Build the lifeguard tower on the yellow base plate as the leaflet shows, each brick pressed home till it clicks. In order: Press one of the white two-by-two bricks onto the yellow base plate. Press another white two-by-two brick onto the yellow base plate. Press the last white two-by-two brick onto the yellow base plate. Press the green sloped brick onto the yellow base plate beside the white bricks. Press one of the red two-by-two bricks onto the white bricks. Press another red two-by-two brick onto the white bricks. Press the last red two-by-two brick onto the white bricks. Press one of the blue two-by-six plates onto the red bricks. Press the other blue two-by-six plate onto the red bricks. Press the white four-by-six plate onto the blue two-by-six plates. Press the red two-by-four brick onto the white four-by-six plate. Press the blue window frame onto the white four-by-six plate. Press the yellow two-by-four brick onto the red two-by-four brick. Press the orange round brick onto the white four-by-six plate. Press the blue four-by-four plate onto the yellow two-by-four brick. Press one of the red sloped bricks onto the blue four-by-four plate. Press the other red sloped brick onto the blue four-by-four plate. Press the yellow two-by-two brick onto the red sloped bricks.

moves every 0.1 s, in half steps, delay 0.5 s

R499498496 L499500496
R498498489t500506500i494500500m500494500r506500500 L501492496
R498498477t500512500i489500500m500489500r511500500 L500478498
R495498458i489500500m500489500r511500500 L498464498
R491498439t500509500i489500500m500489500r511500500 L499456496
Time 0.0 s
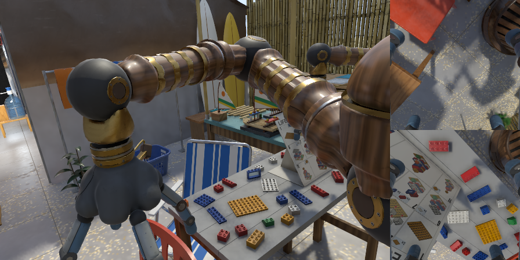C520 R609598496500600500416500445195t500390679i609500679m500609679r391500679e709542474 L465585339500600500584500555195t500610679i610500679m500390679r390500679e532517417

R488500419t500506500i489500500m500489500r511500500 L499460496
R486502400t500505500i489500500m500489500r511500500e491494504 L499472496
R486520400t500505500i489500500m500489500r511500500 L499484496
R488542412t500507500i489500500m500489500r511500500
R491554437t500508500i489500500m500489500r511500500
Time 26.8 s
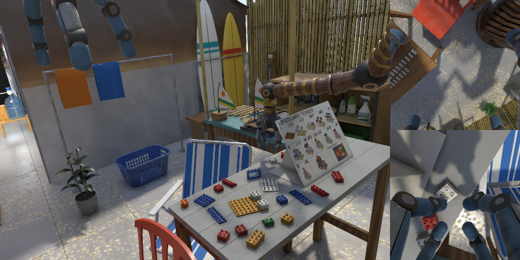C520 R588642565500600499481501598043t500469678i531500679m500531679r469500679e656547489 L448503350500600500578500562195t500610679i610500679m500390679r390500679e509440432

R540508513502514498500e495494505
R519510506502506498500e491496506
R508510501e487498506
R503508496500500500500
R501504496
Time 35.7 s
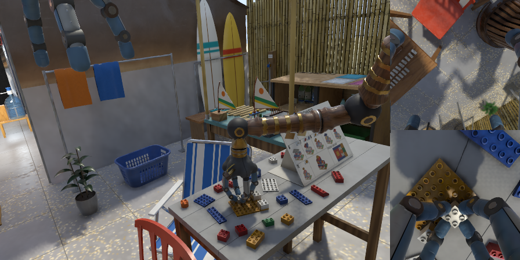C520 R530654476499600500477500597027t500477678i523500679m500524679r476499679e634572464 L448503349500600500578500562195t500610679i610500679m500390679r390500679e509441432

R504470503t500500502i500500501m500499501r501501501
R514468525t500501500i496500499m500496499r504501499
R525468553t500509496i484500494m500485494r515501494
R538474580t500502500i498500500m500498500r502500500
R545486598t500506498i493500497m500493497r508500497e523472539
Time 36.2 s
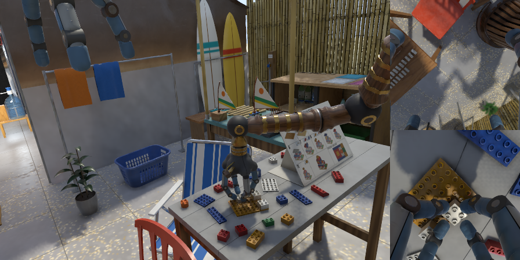C520 R530650477499600500477500597036t500472678i527500678m500528678r472499678e634571465 L448503349500600500578500562195t500610679i610500679m500390679r390500679e509441432

R550492607t500497502i506500503m500506503r495500503e521468542
R548496606t500498501r496500502e518468538
R548498604500498498500t500497502
R550496607
R550498605
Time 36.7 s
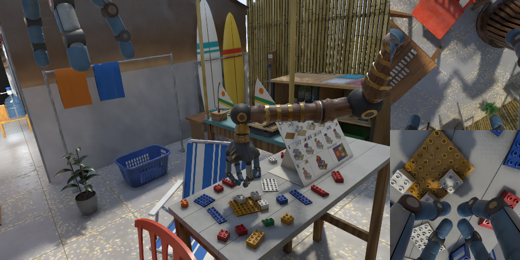C520 R537643494499600500477500597024t500477678i521500677m500521677r479500677e640566472 L448503349500600500578500562195t500610679i610500679m500390679r390500679e509441432

R553498601e508468534
R562496595e515468531
R573496589e522474522
R586498575e532480512
R594498564e537484507
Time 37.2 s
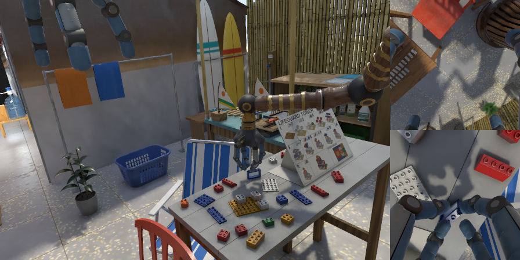C520 R550643524500600499476501597030t500475679i524500678m500525678r476500679e645558480 L448503349500600500578500562195t500610679i610500679m500390679r390500679e509441432

R586498552e534486504
R572500540e526490505
R552502528
R533504518
R519506509
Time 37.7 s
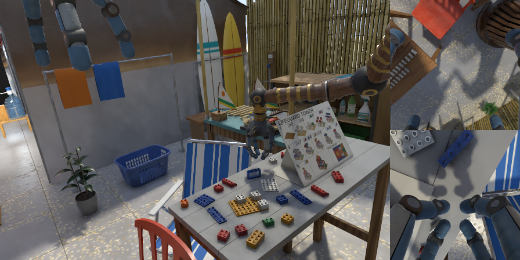C520 R571643547499600500476500597030t500475679i524500678m500525678r475500679e654552485 L448503350500600500578500562195t500610679i610500679m500390679r390500679e509440432

R506510501
R501510496
R501506496
hold
hold
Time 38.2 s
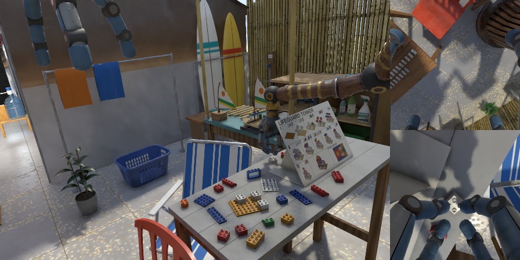C520 R584645556499600500476500597030t500475679i524500678m500525678r475500679e659551485 L448503350500600500578500562195t500610679i610500679m500390679r390500679e509441432

hold
hold
hold
R497496495
hold
hold
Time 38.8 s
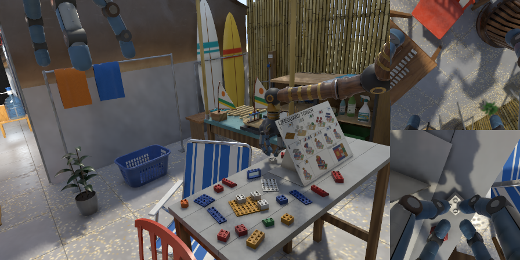C520 R585647556500600500476500597030t500475679i524500678m500525678r475500679e659551485 L448503350500600500578500562195t500610679i610500679m500390679r390500679e509441432

hold
R500510498
R500524498
R499524496
R501518496
R501510496
R501506496
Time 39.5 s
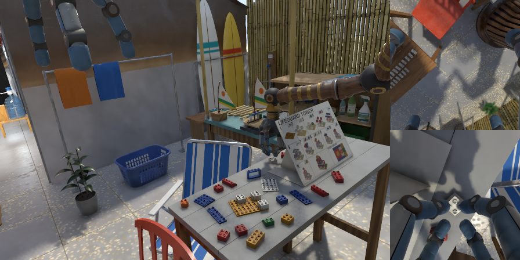C520 R584647555500600500476500597030t500475679i524500678m500525678r475500679e658551485 L448503350500600500578500562195t500610679i610500679m500390679r390500679e509441432

hold
hold
Rt500503500i498500501m500499501r502500500
Rt500505500i496500501m500496501r505500500
Rt500505500
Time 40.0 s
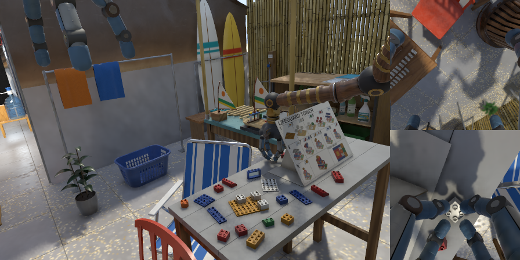C520 R584652555500600500476500597030t500475679i524500678m500525678r475500679e656553484 L448503350500600500578500562195t500610679i610500679m500390679r390500679e509441432

Rt500505500i494500500m500494500r505500500
Rt500505500i494500499m500494499r505500500
Rt500505500i494500499m500494499r505500500
Rt500505500i493500500m500494500r506500500
Rt500501500i499500500m500499500r506500500
Rt500503498i496500497m500496497r505500497
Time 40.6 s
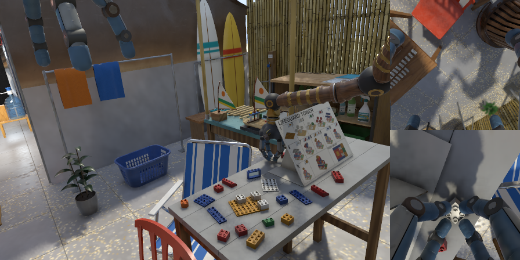C520 R584653555500600500476500597022t500480679i521500680m500522679r479500679e656553484 L448503350500600500578500562195t500610679i610500679m500390679r390500679e509441432

Rt500505496i491500494m500492494r509500494
Rt500508495i486500491m500487492r513500491
Ri486501492m500487493r513500492
hold
hold
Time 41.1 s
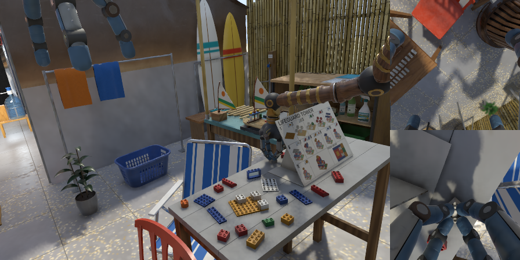C520 R584652555500600500476500597013t500485680i517500681m500518680r483500681e656553484 L448503349500600500578500562195t500610679i610500679m500390679r390500679e509441432

R498486498
R495468495e502486511
R480452486e502484513
R458446474e490490512
R428458458e469498513
R406472444e451504511
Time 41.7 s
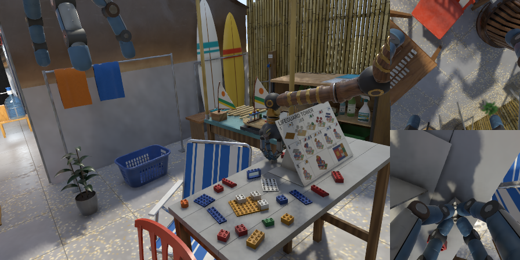C520 R584652555500600500476500597009t500488677i518499679m500517679r483499680e656553484 L448503350500600500578500562195t500610679i610500679m500390679r390500679e509441432

R399484431e444508506
R404488424e447512500
R419492410e459518490
R433492398500500500500e471524482
R449492389e482528476
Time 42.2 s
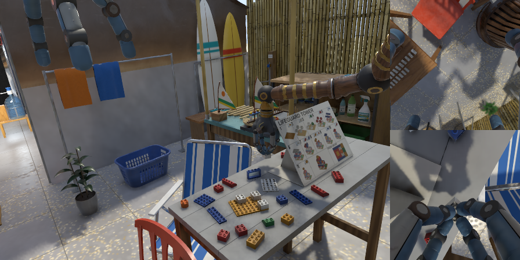C520 R570641547500600500476500597009t500488677i518499679m500517679r483499680e653552486 L448503349500600500578500562195t500610679i610500679m500390679r390500679e509441432

R460498383e487532469
R469504382e492532464
R475510380e493534460
R477510380e489534459
R475508380e485532461
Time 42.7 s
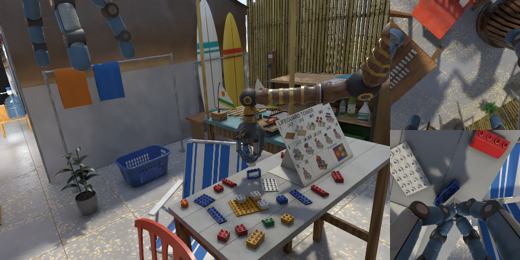C520 R549639521500600500477500597009t500488677i518499679m500517679r483499680e645557482 L448503350500600500578500562195t500610679i610500679m500390679r390500679e509441432

R471506381e476528463
R468506384498502500500e472526466
R470508395
R473512412
R481516438
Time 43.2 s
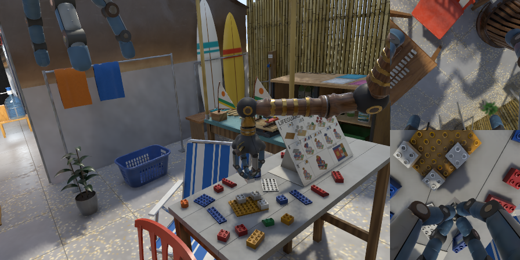C520 R541641489500600501476499597009t500488677i518499679m500517679r483499680e644567470 L448503349500600500578500562195t500610679i610500679m500390679r390500679e509441432

R491518462
R497518481
R499516492
R502512498
R502508498
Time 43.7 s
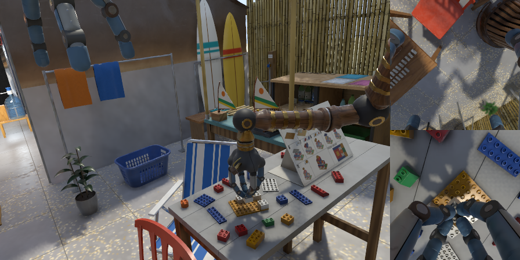C520 R534644463500600500477500597009t500488677i518499679m500517679r483499680e638574461 L448503349500600500578500562195t500610679i610500679m500390679r390500679e509441432

hold
hold
hold
hold
hold
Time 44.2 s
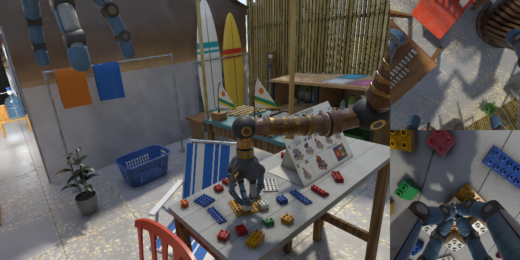C520 R533648461500600500477500597009t500488677i518499679m500517679r483499680e638575459 L448503349500600500578500562195t500610679i610500679m500390679r390500679e509441432

R504500501
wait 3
R500500500500502500500
R500502502498502500500
R500504500
R502508498
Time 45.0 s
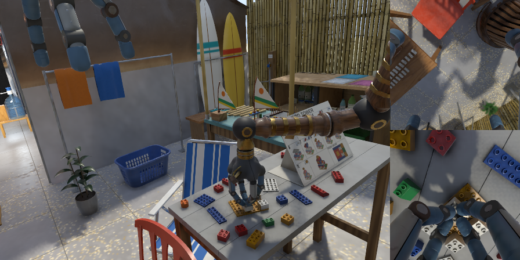C520 R534648461500600500477500597009t500488677i518499679m500517679r483499680e638575459 L448503349500600500578500562195t500610679i610500679m500390679r390500679e509441432

R502510498
R502512498
R502514498e495498503
R502516498e495498503
R502512498e494500501
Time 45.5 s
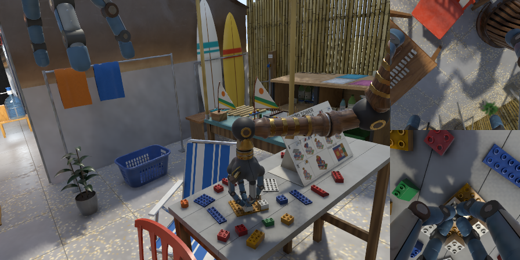C520 R533650461500600499478501598009t500488677i518499679m500517679r483499680e638575458 L448503349500600500578500562195t500610679i610500679m500390679r390500679e509441432

Re494502499
R502512498
hold
hold
R502504498
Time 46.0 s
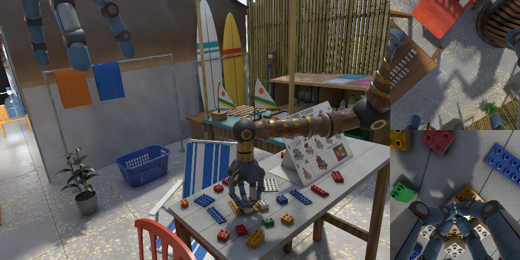C520 R533651461500600499478501598009t500488677i518499679m499517679r483499679e638574459 L448503349500600500578500562195t500610679i610500679m500390679r390500679e509441432

R502498498i487501493r513501493
R502496498t500501499i492501495m501493496r508501495
R500494498t500493501i501501498m501502499r499501498
R500488498t500487501i507501499m501508500r493501499
R502482498t500486502i508501500m500509501r491501500
R502474498t500492501r492500501
R502468498502500500500
R500470500m500501500
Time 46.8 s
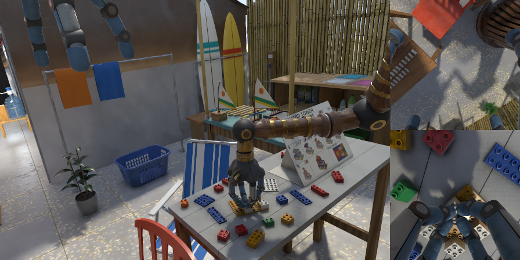C520 R533651461500600499478501598010t500487677i518499679m500517678r482500679e638575459 L448503350500600500578500562195t500610679i610500679m500390679r390500679e509441432

R500478500
R500488498
hold
R502498498
hold
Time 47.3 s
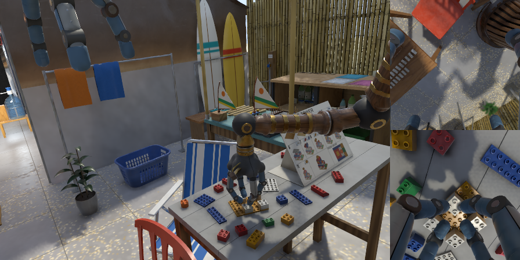C520 R533644462500600500478500598032t500474679i526500679m500525679r474500678e638574460 L448503349500600500578500562195t500610679i610500679m500390679r390500679e509441432

Ri501500500m500501500r499500501
Rt500488504i517500506m500512504r483500506
Rt500465508i556500508m500540508r444500508
Rt500436506i597500492m500561506r403500492
Rt500434498i599500476m500571497r401500477
Rt500454494i569500472m500552492r431500473
Rt500473492r468500480
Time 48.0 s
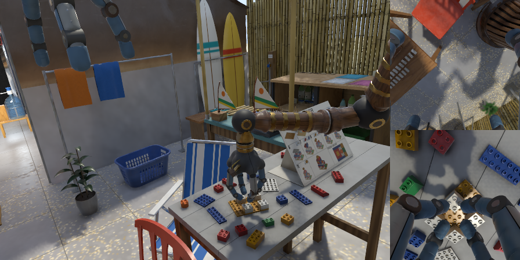C520 R533642461500600499478500598035t500472679i528500680m500527679r472500680e638574460 L448503349500600500578500562195t500610679i610500679m500390679r390500679e509441432

Ri513500490r487500489
Ri506500495r495500496
Ri504500497
R504492501502496500500t500515500m500495500r495500495e497492514
R509482504502488498500m500489500
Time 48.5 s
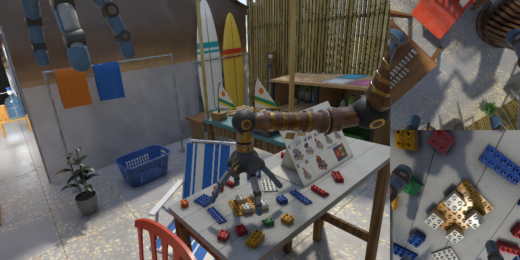C520 R533642461500600499478501598191t500395681i639500663m500606680r360500663e638574460 L448503349500600500578500562195t500610679i610500679m500390679r390500679e509441432

R524476511500476498500m500489500
R545478520500460498500t500506500m500489500
R556484528500448498500t500505500m500489499
R559492531501442496500t500505500m500489500
R559498531501440496500t500505500m500489500e541444562
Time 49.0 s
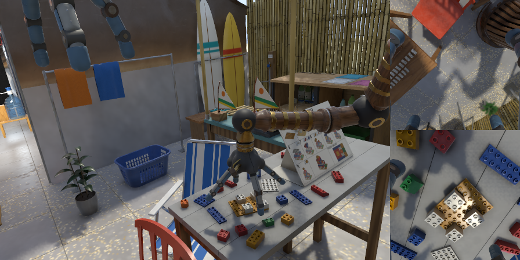C520 R534641462500600501474499597184t500401679i646500657m500604679r355500658e638573462 L448503349500600500578500562195t500610679i610500679m500390679r390500679e509441432

R558500529501440496500t500506500m500488500e539440562
R554498528501440496500t500507500m500489500
R552498528503440496500t500508500m500489500
R554498526502440498500t500508500m500488500
R558498525502440498500t500508500m500488500
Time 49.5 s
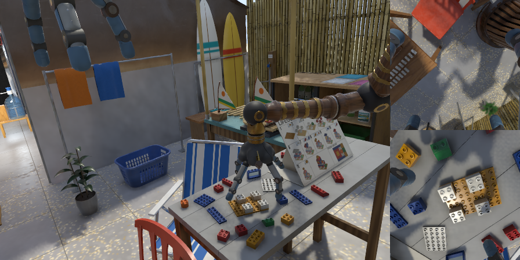C520 R550637471502600503427499569156t500410679i646500657m500585679r354500657e651561476 L448503349500600500578500562195t500610679i610500679m500390679r390500679e509441432

R558498517502442498500t500508500m500488500
R557498502502446498500t500508500m500488500
R535498476502452498500t500508500m500488500
R496498442502460498500t500510500m500488500
R460500418500472500500t500512500m500488500
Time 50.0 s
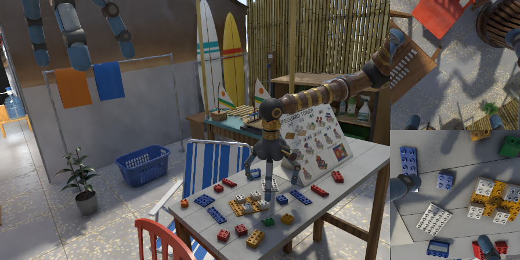C520 R563637478501600507402499522129t500421679i646500657m500570679r354500657e663544490 L448503349500600500578500562195t500610679i610500679m500390679r390500679e509441432

R440500404500488500500t500512500m500487500
R433500400t500512500m500487500
R433500400t500512500m500487500e408552479
R441510412t500512500m500487500
R452526428500500500500t500512500m500488500
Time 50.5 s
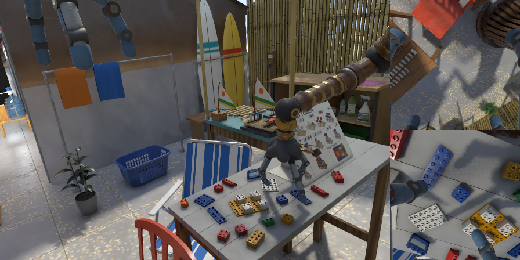C520 R567637469498600509402500480098t500435679i646500657m500552679r354500657e662537495 L449503350500600500578500562195t500610679i610500679m500390679r390500679e509441432

R468536451t500513500m500494500
R486536475t500513500m500495500
R496530491t500513500
R500522498t500502498i499500500m500493497r501500501
R502514498t500508496i496500503m500485493r504500504
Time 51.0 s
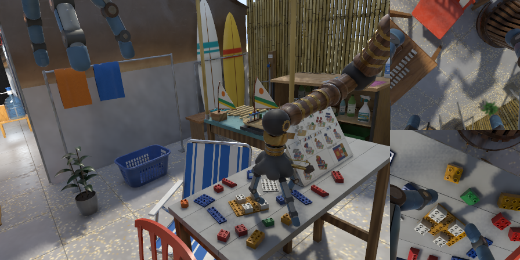C520 R551640444498600509402500479060t500454679i646500657m500534679r354500657e641551488 L448503349500600500578500562195t500610679i610500679m500390679r390500679e509441432

R502508498t500501499i500500499m500498499r500499500
R500504498t500508499i498500502m500494498r503500502
Rt500510497i495500504m500491495r508500506
Rt500512495i493500506m500486492
Rt500496503i503500498m500509504r496500497
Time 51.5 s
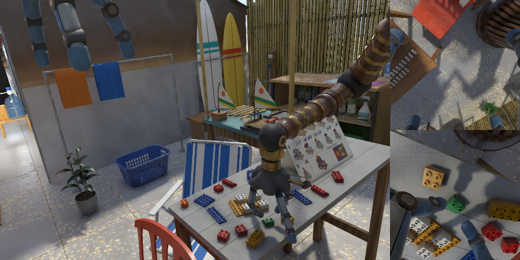C520 R549648441498600509402500479037t500468677i644500659m500525677r355500658e638555485 L448503349500600500578500562195t500610679i610500679m500390679r390500679e509441432

Ri506500495m500515507r493500495
R500506498t500491505r492500494
R500520500500498500500
R500526500i504500497
R500522500
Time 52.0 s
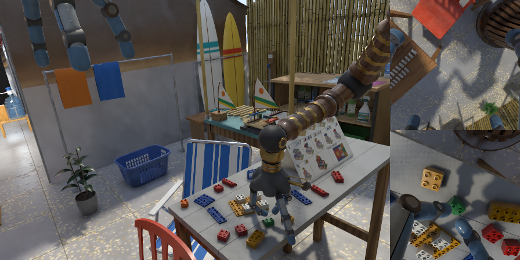C520 R548649441498600509402500479014t500480674i640500663m500513671r362500664e638555485 L448503349500600500578500562195t500610679i610500679m500390679r390500679e509441432

R500514500t500506500i503500497m500495500
R500510500t500512500m500489500
Rt500513500m500488500
R502500498t500506500
Rt500509494i497500503m500487492r502500502
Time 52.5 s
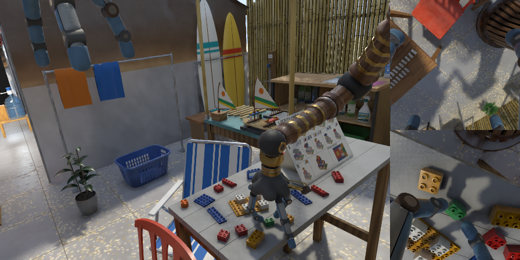C520 R548654441498600508402500478038t500471679i645500658m500529679r354500657e637556484 L448503349500600500578500562195t500610679i610500679m500390679r390500679e509441432

Rt500517487i493500506m500474482r506500505
Rt500524483i492500506m500466475r509500508
Rt500523485i492500506r509500507
Rt500524486i492500506m500466478r508500506
Ri492500505r508500506
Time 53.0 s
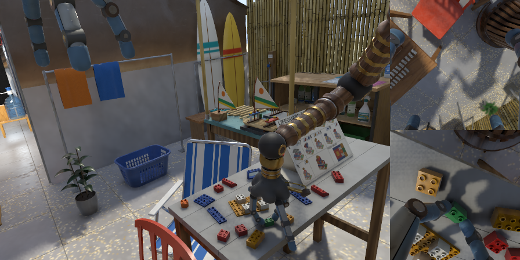C520 R548655442498600509402500478027t500478681i646500658m500524681r354500658e637556484 L448503349500600500578500562195t500610679i610500679m500390679r390500679e509441432

Ri492500505r508500505
Ri492500505r508500505
Ri492500505r506500504
R500492498500498500500i492500505r507500504
R500478498i491500504
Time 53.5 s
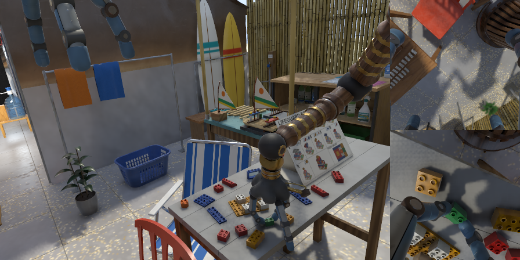C520 R548655442498600509402500478025t500478679i634500667m500523678r366500667e637556484 L448503349500600500578500562195t500610679i610500679m500390679r390500679e509441432

R497462504500484500500i492500504r503500501
R490448510500462500500i494500503r503500501
R480452521500448500500r503500501
R470470533500440500500r505500502
R467486539500438500500
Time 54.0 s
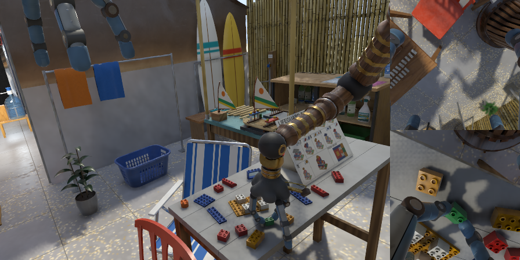C520 R548653442498600508403500477025t500478679i622500674m500523678r377500674e637555484 L448503349500600500578500562195t500610679i610500679m500390679r390500679e509441432

R467494539500438500500r504500502
R467498537498438500500
R467498537498438500500
R465498538500438500500
R465498538500438500500
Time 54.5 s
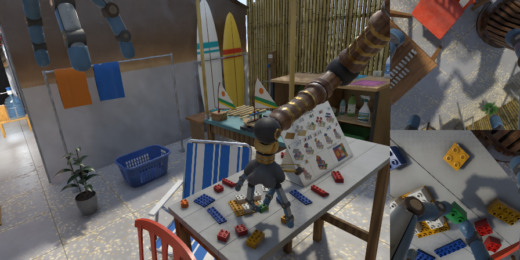C520 R542644449494600507425500434025t500478679i616500677m500523678r382500676e629540497 L448503349500600500578500562195t500610679i610500679m500390679r390500679e509441432

R464500540500438502500
R464506542500438502500e449448513
R469514535500446500500
R480524523500460500500
R492526509500474502500
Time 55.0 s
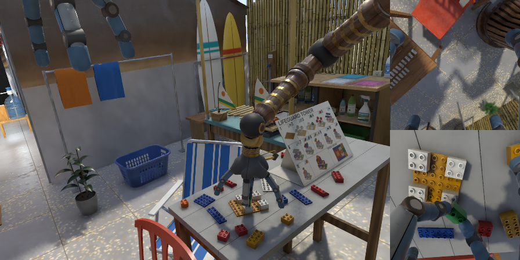C520 R532644459492600502476500403025t500478679i616500677m500523678r385500677e615524505 L448503349500600500578500562195t500610679i610500679m500390679r390500679e509441432

R500520502500488502500
R502514498500496500500
R502510498
hold
R500502498
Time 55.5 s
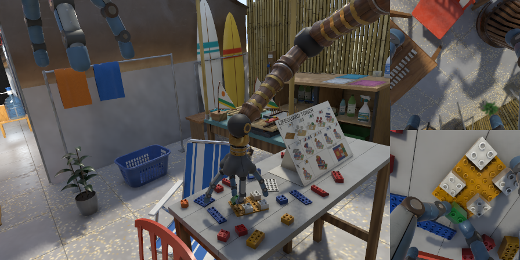C520 R524649467492600498520500402025t500478679i616500677m500523678r385500677e605516506 L448503349500600500578500562195t500610679i610500679m500390679r390500679e509441432

R500500498
hold
hold
R504500499502498500500
R506502499
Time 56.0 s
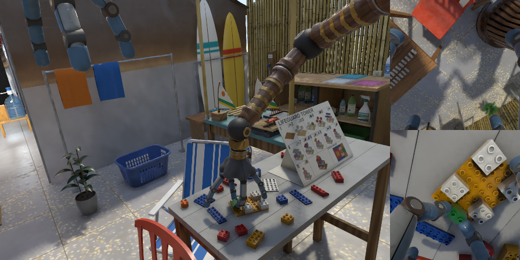C520 R524651467492600498522500402025t500478679i616500677m500523678r385500677e605518505 L448503349500600500578500562195t500610679i610500679m500390679r390500679e509441432

R504504499
R502508498
R502510498
R502510498
R502514498
R500518498
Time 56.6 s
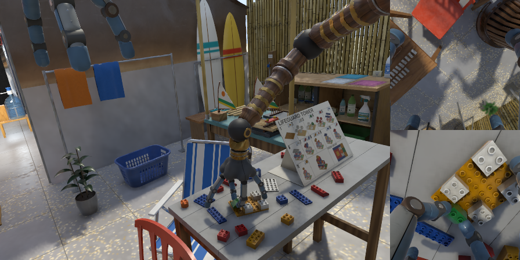C520 R525652467492600499523501403025t500478679i616500677m500523678r385500677e605518505 L448503349500600500578500562195t500610679i610500679m500390679r390500679e509441432

hold
R502512498
hold
hold
R502504498
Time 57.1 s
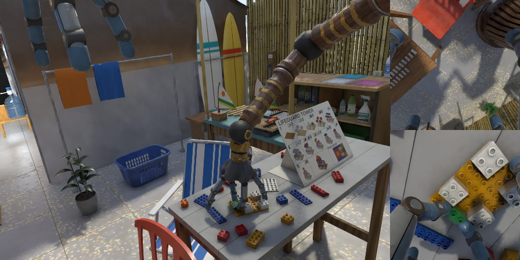C520 R525654467491600499523501403024t500479678i616500677m500523678r385500677e604520504 L448503349500600500578500562195t500610679i610500679m500390679r390500679e509441432

R502498498t500518490m500474485
R502496498t500507497m500491496
Rt500499500m500501500
R500496498
R500494498t500498499m500501499
R500490498t500498499m500501499
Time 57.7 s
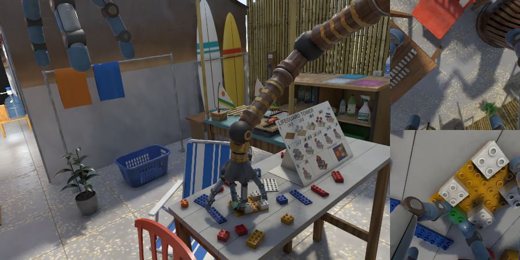C520 R525654467492600499523501403025t500478679i616500677m500523678r385500677e605519505 L448503349500600500578500562195t500610679i610500679m500390679r390500679e509441432

R502484498500500498500t500494499i506500497m500505499r494500497
R500476498501500494500t500494500i517500491m500505500r483500491
R500470498502500490500i520500489r477500486e469472502
R500470498502500488500t500499501i518500488m500502501r479500486e467474500
R498476498502500490500i513500490r485500489e474484497
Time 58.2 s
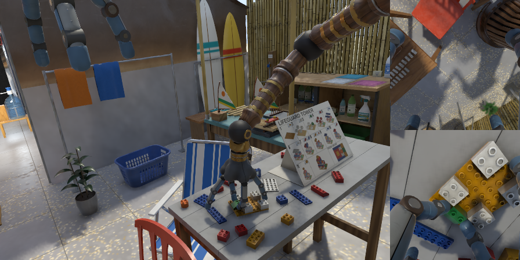C520 R525653467492600499523501403030t500475679i616500677m500526679r385500677e605519505 L448503349500600500578500562195t500610679i610500679m500390679r390500679e509441432

R501486496i509500492r491500493
Ri508500494r495500496
Ri505500496r498500498
hold
Rt500499500
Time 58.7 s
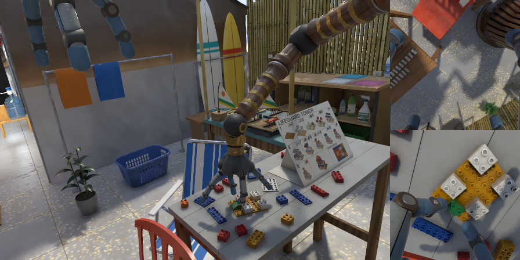C520 R525646467499600500523500403041t500470679i638500664m500530679r360500662e600513506 L448503349500600500578500562195t500610679i610500679m500390679r390500679e509441432

Rt500488504i495500504m500511504r504500504
Rt500466507i484500512m500537508r516500512
Rt500440504i472500518m500561504r528500518
Rt500436497i470500517m500564498r531500517
Rt500453493i477500511m500548492
